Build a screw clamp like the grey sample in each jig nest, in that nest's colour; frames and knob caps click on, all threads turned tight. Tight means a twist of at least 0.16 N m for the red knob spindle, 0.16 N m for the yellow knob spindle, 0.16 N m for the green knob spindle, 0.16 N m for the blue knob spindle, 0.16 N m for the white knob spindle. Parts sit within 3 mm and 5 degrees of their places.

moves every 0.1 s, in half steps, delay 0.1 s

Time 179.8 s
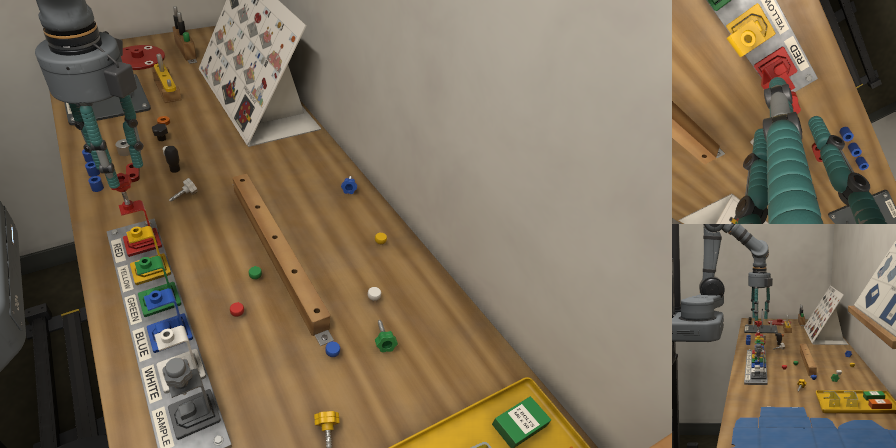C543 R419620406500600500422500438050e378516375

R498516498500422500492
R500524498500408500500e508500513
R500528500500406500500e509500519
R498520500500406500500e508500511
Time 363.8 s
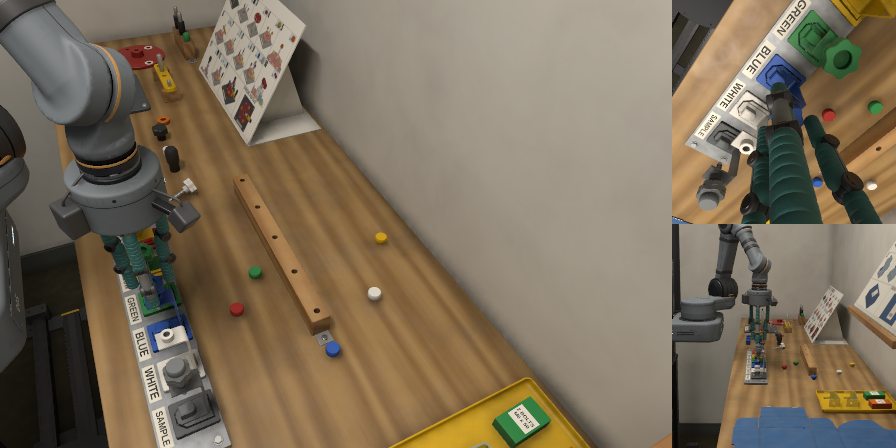C543 R443632357500600500457500590040e403518370

R498500500500390500500
R502500500500390500500
R502500500500390500500
R500500500502390500500
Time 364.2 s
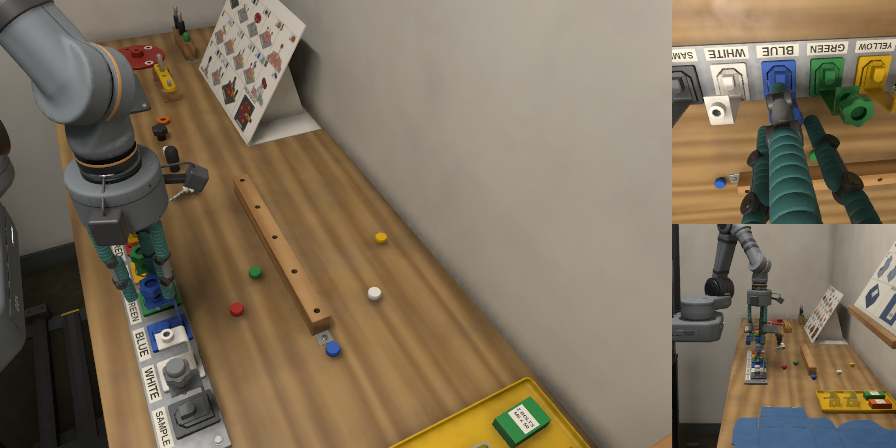C543 R443633357500600500404500529040e402518370

R498500500502388500500
R500500500500390500500
R502500500500388500500
R500500500500388500500
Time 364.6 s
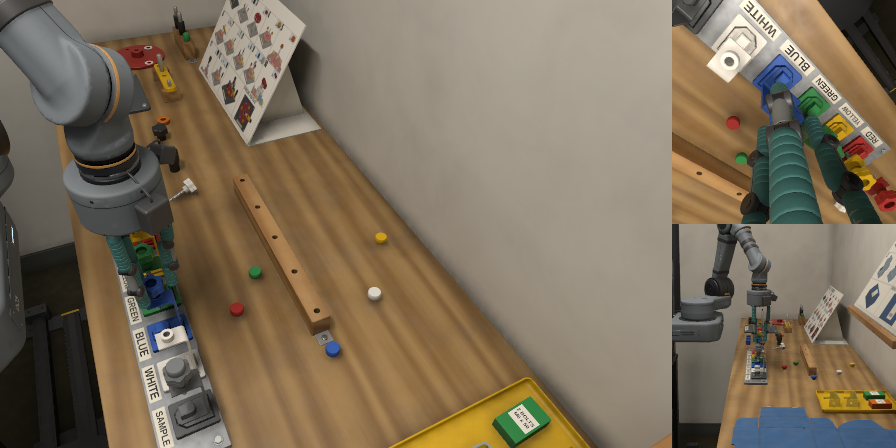C543 R443633357500600500420500440040e402518370

R500500500500390500500
R500500500500390500500
R500500500500390500500e495506497
R500500500500390500500
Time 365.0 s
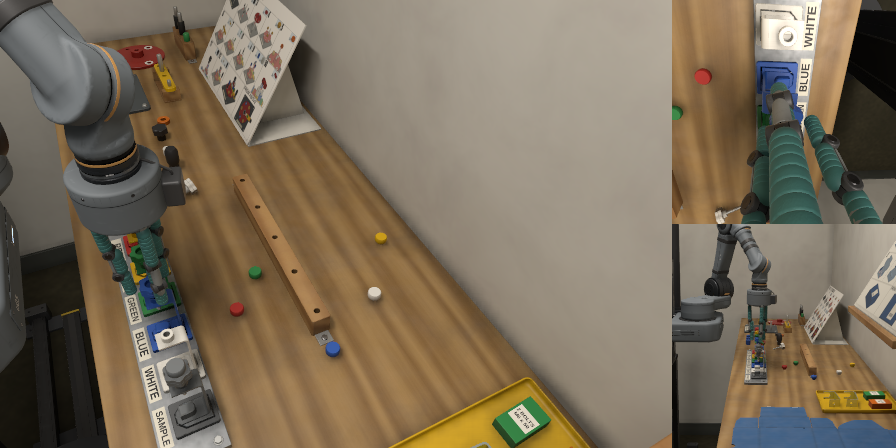C543 R443633357500600500480500402040e402518370

R498500498500388500500
R500500500500388500500
R502500500500390500500
R500500500500388500500
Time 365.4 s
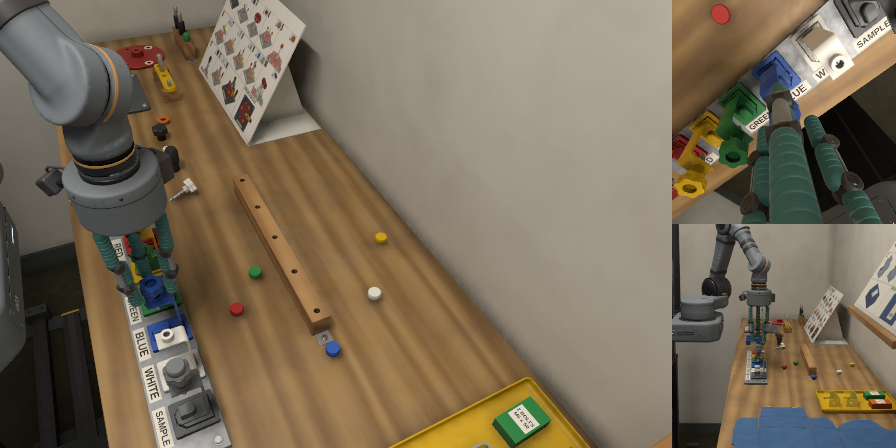C543 R443633357500600500559500419040e401519369

R500500500498388500500
R500500500498390500500
R500500500500396500500
R500500500500408500487
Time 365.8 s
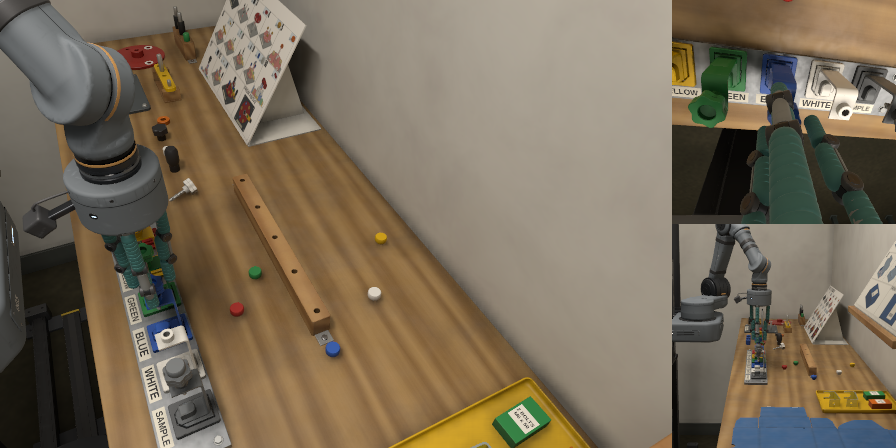C543 R443632357500600500599500488040e401519369

R500500500500444500500e495506497
hold
hold
R500500500
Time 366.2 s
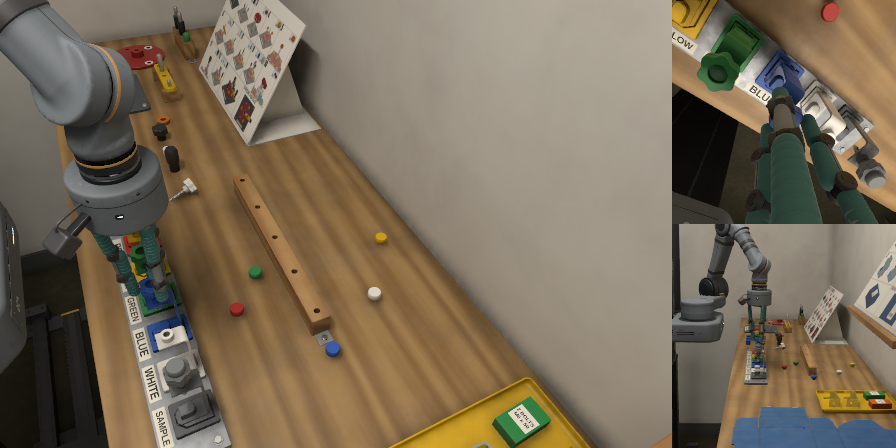C543 R443633357500600500595500532031e400520369

hold
R500500500500500500495
hold
hold
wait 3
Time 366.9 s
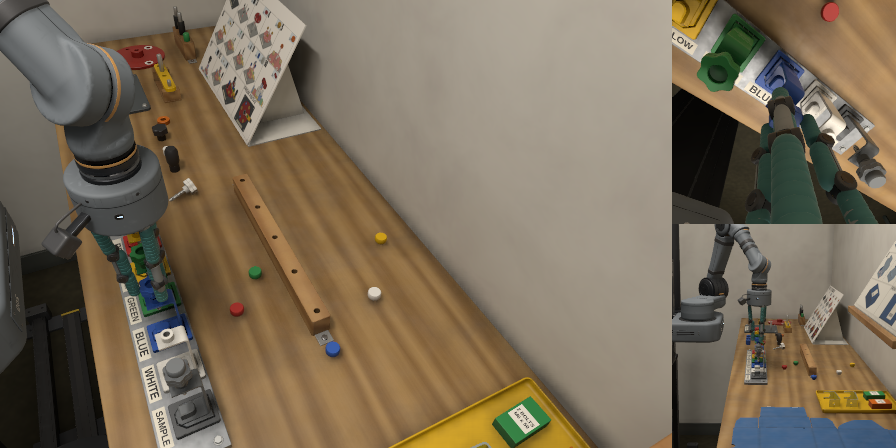C543 R443633357500600500595500532031e400520369

hold
hold
R500500500500538500500
R500500500500578500500
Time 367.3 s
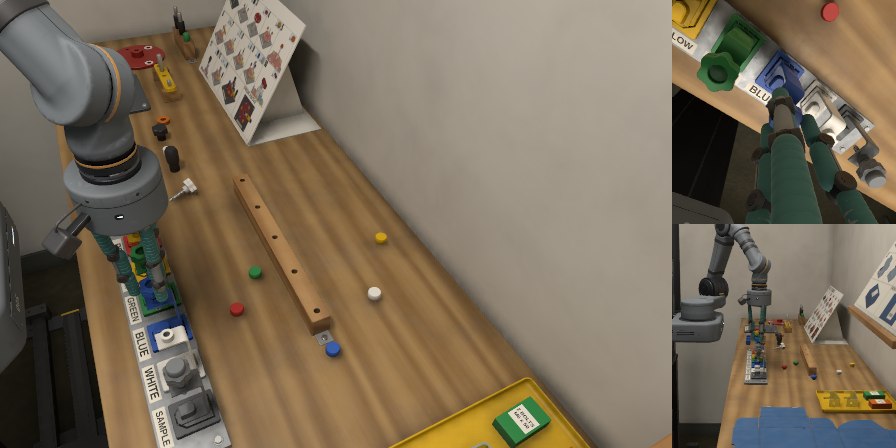C543 R443633357500600500598500521030e400520369

R500500500500598500500
R500500500500606500500
R500500500500610500500
R500500500500608500500
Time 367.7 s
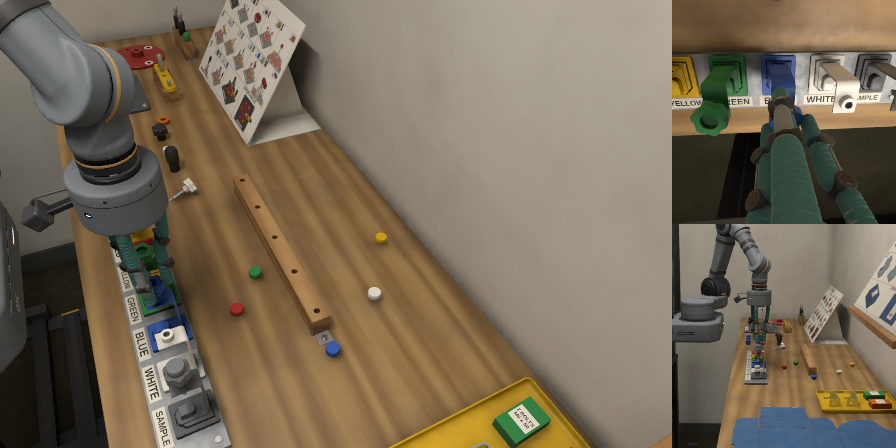C543 R443633357500600500590500456030e401519369

R500500500500610500500
R502500500500610500500
R502500498500610500500
R500500498500608498500
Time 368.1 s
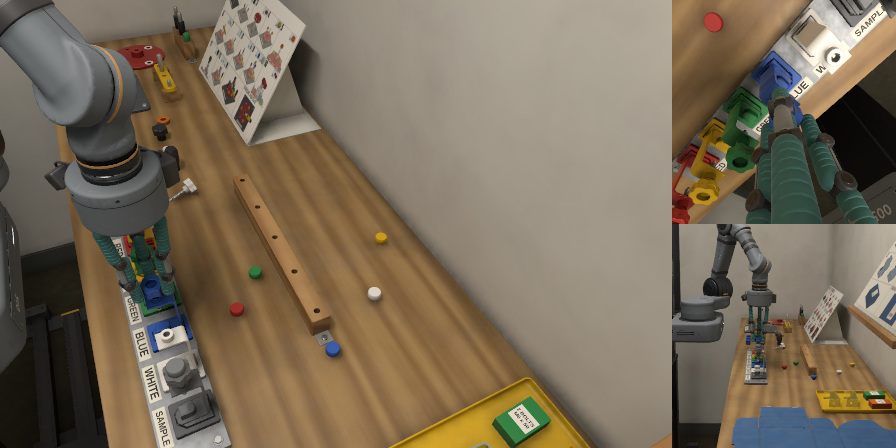C543 R443633357499600500529500404030e402519370

R500500500500610498500
R500500500500610498500
R502500500500608500500
R502500500500608500500
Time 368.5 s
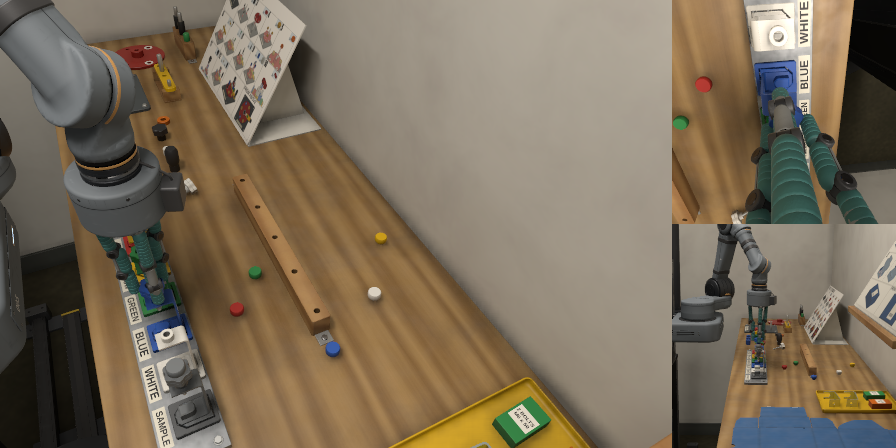C543 R443633357499600500442500419030e403518370

R502500498498610500500
R500500498498610498500
R500502500498610498500
R500500500500608498500
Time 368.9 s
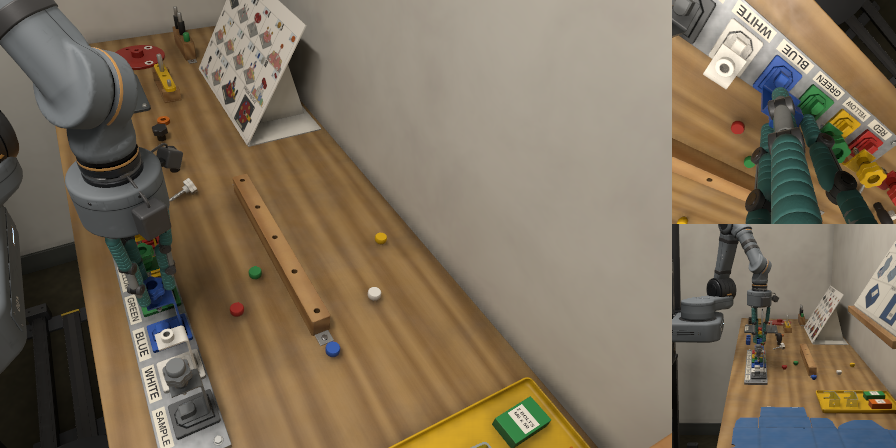C543 R443633357499600500403499477030e403518370

R502500500500598500500
R502500498500586500500
R500500498498566500500
R500500498498550498500
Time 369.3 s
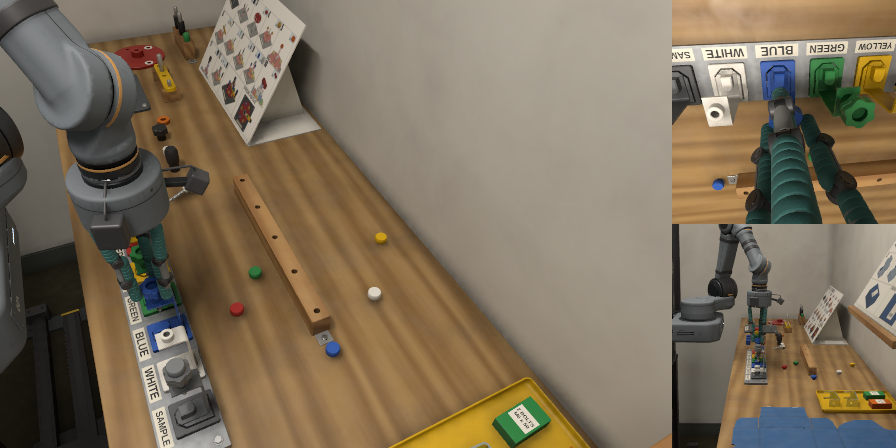C543 R443633357499600501410499543030e404518370

R500500500498536500500
R500500500498526500500
R500500500500514500500
hold
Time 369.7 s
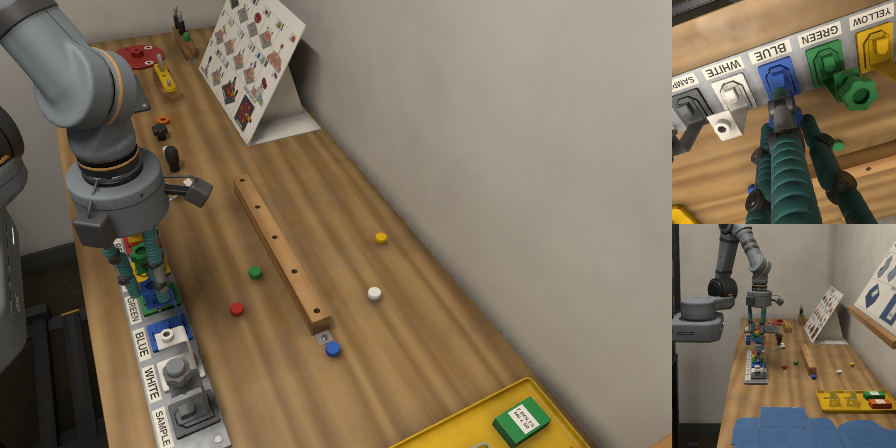C543 R443633357500600500422500563030e403518370

hold
R500500500500496500500
R500500500500490500513
R500500500500490500500
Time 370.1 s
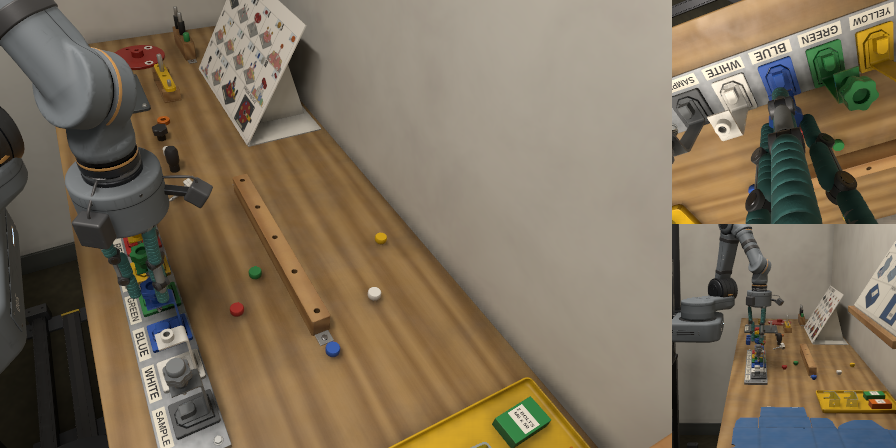C543 R443633357500600500421500562030e403518370

hold
hold
hold
hold
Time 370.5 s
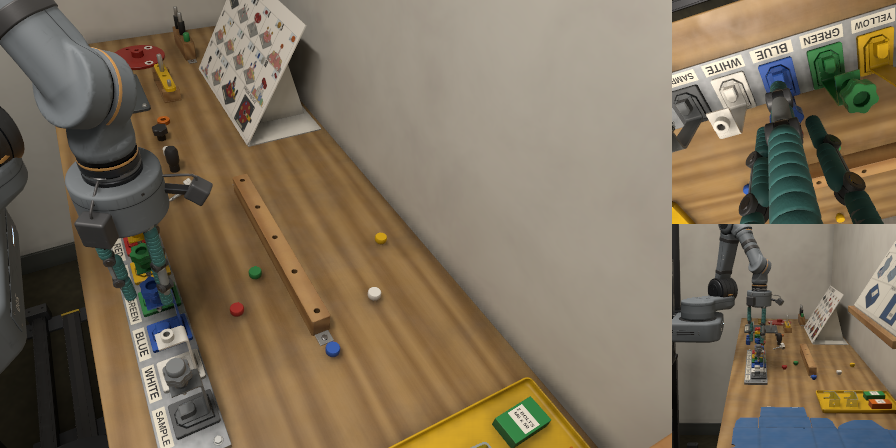C543 R443633357500600500419500559044e403518370

R500498500
R500480502500494500500
R499464508498484502507
R499468531495456509500
R497482557495426517500
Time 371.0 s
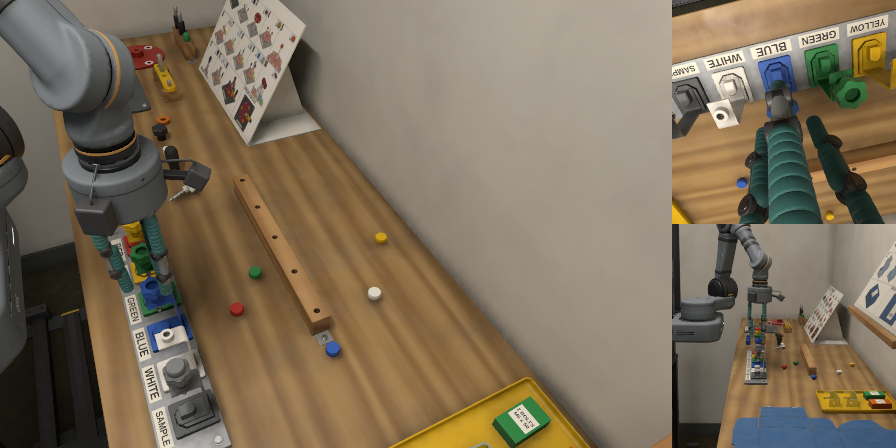C543 R443628360497600498411498546051e400517372

R498494577495412521500
R498502587498410523500e531516531
R497506594502410522500
R495508598504414524500
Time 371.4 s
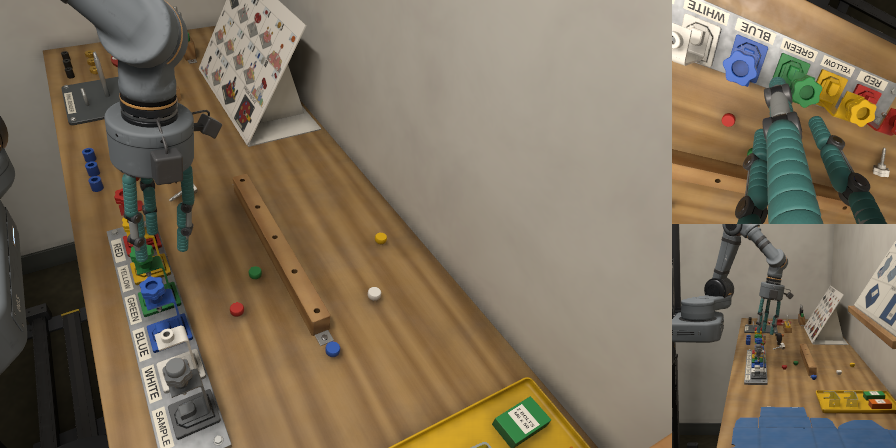C543 R443628378485598489403483481050e407520379

R498510602506418525500
R500514603510420527500
R496516604513424528500
R495516606515428528500
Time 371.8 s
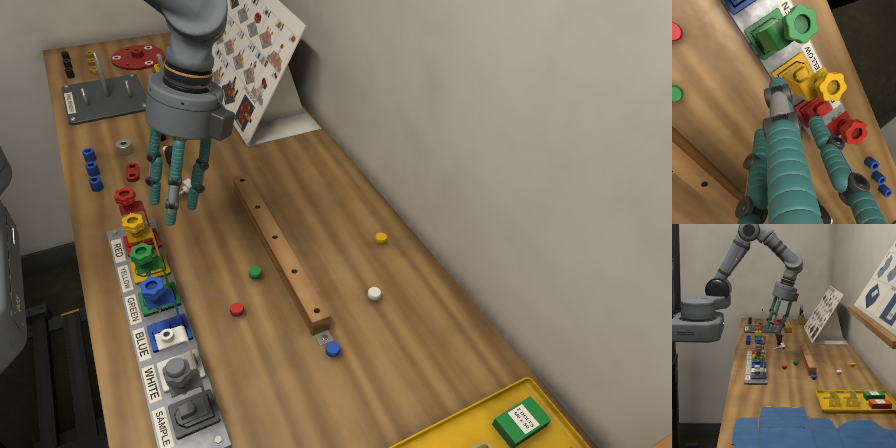C543 R442630397475595482431470434050e415525388

R497520608515430530500
R499522608517434530500
R499526609519438529500
R499530609519442527500
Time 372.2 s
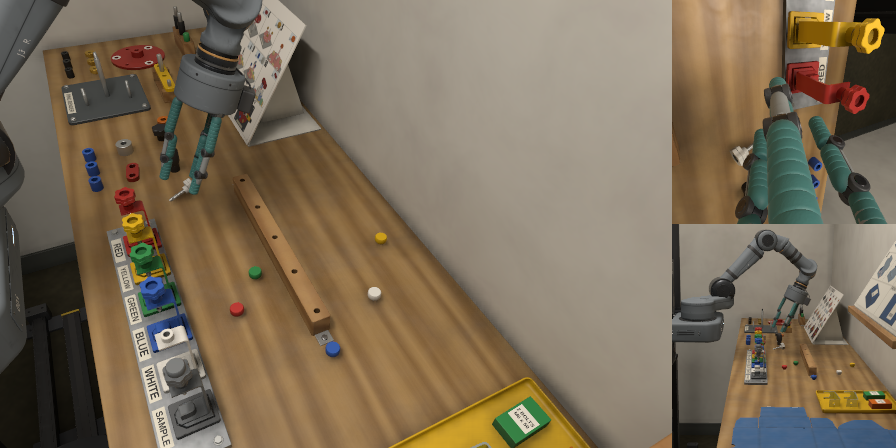C543 R441634420466591475481467407050e426535404

R497536608518450525500
R497542606516458524500
R496548590513472516500
R497552569509486509500
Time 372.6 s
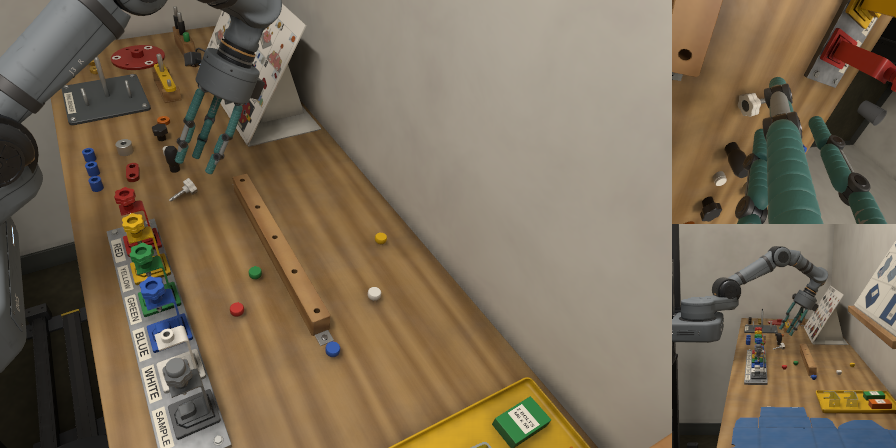C543 R440643445459586470523478405050e436557424

R496544541
R499534516504504497500
R500518502502506498500
hold
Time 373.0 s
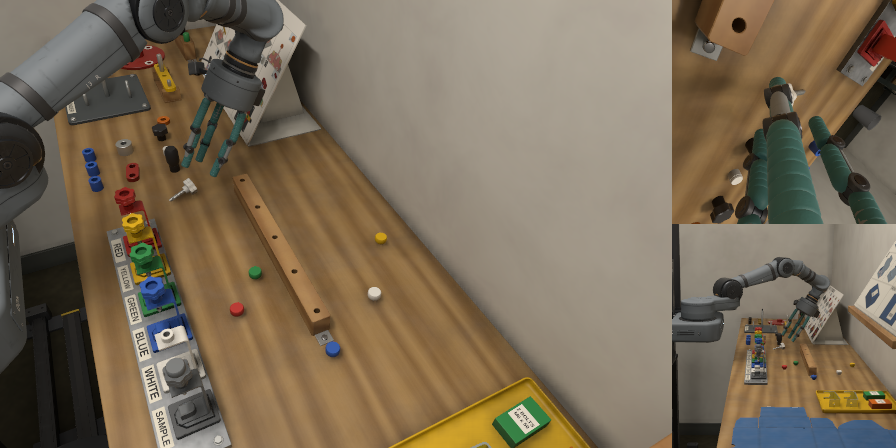C543 R439650450459586471524479405050e437564428

hold
hold
R498508498
R491518497500500500492
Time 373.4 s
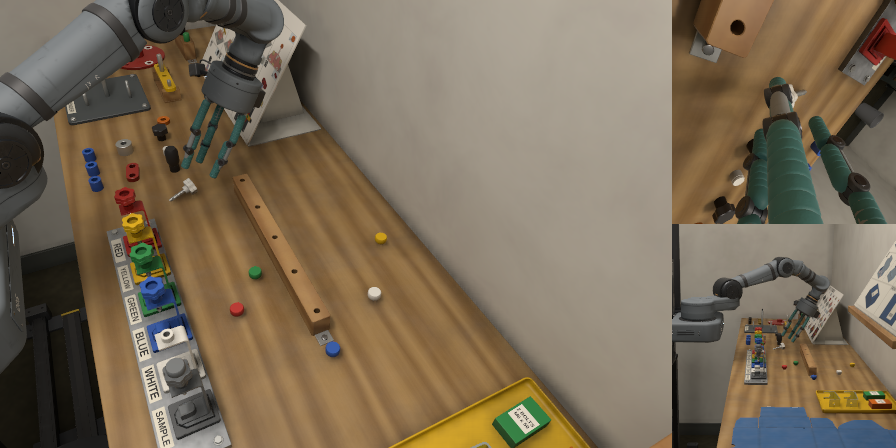C543 R439651450459586472523480405051e437564427

R487528492
R484534490
R484534488
R486528490
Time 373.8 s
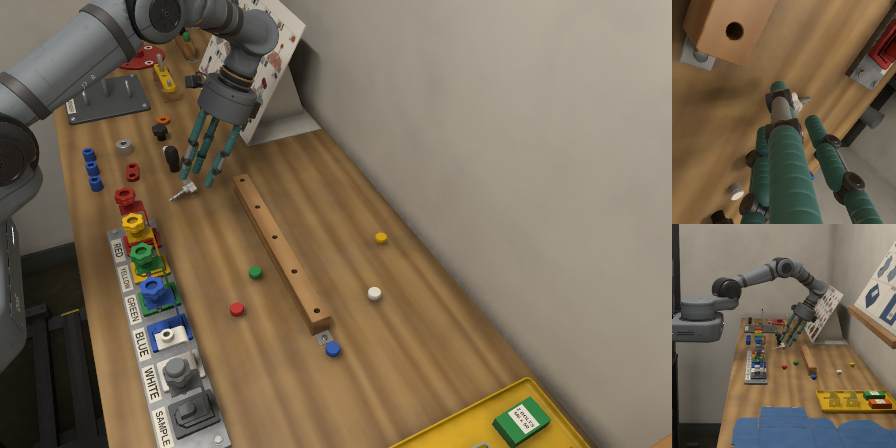C543 R436658448458586471523480405043e435565428

R493518495e488506500
R498508498502500498460
R498504498500500498460
R500500500500500500460
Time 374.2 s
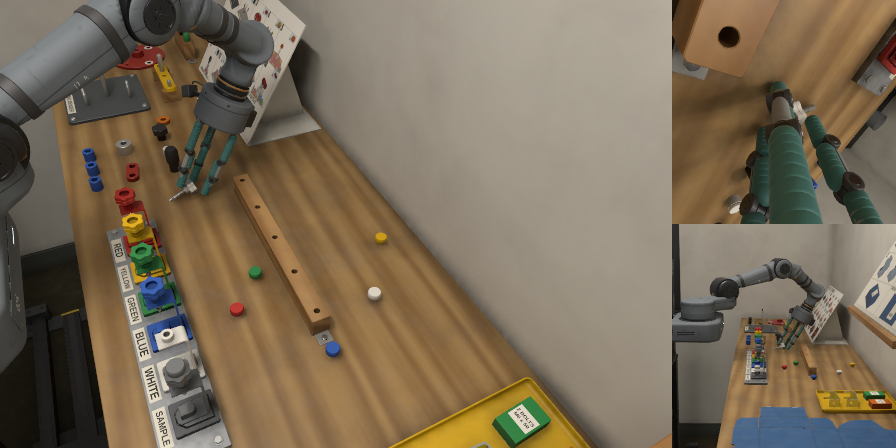C543 R434661447459587472523480405041e434566428

R502500500500500500462
hold
hold
hold
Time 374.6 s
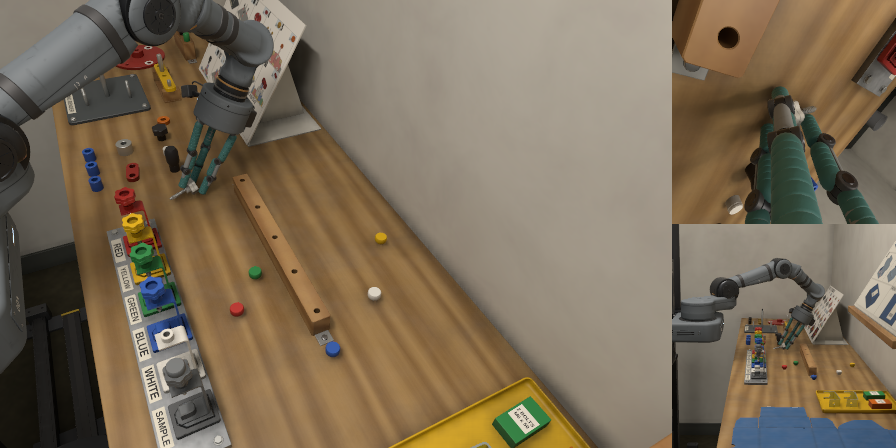C543 R435661447459587472523480405032e434566428

hold
R500496500
R500478498498504498500
R501456494493508495500
